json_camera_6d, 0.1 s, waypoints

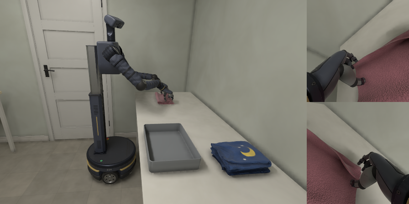R 162 -25 1672, 10 93 36, 99 -13 7, 36, tips 15 11 124, 15 82 125, 6 43 74, -10 40 66, -22 39 59. L 135 -107 1894, 10 93 36, -99 13 -7, 37, tips 15 -11 125, 15 -82 125, 6 -43 74, -10 -40 66, -21 -39 60. Base. Camera 592, 4 -94 -35
{"right": {"position": [0.162, -0.025, 1.672], "rotation": [-0.116, -0.350, 0.930, 0.988, -0.135, 0.073], "gripper": 0.036, "thumb": [0.015, 0.011, 0.124], "index": [0.015, 0.082, 0.125], "middle": [0.006, 0.043, 0.074], "ring": [-0.010, 0.040, 0.066], "little": [-0.022, 0.039, 0.059]}, "left": {"position": [0.135, -0.107, 1.894], "rotation": [0.117, 0.349, -0.930, -0.988, 0.132, -0.075], "gripper": 0.037, "thumb": [0.015, -0.011, 0.125], "index": [0.015, -0.082, 0.125], "middle": [0.006, -0.043, 0.074], "ring": [-0.010, -0.040, 0.066], "little": [-0.021, -0.039, 0.060]}, "base": [0.000, 0.000, 0.000]}

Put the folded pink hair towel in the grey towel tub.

{"right": {"position": [0.169, -0.024, 1.674], "rotation": [-0.116, -0.350, 0.929, 0.988, -0.134, 0.073], "gripper": 0.037, "thumb": [0.015, 0.012, 0.124], "index": [0.015, 0.083, 0.125], "middle": [0.006, 0.043, 0.074], "ring": [-0.010, 0.040, 0.066], "little": [-0.022, 0.039, 0.059]}, "left": {"position": [0.141, -0.107, 1.895], "rotation": [0.117, 0.349, -0.930, -0.988, 0.132, -0.075], "gripper": 0.037, "thumb": [0.015, -0.010, 0.124], "index": [0.015, -0.082, 0.125], "middle": [0.006, -0.043, 0.074], "ring": [-0.010, -0.040, 0.065], "little": [-0.021, -0.039, 0.060]}, "base": [-0.001, 0.000, 0.000]}
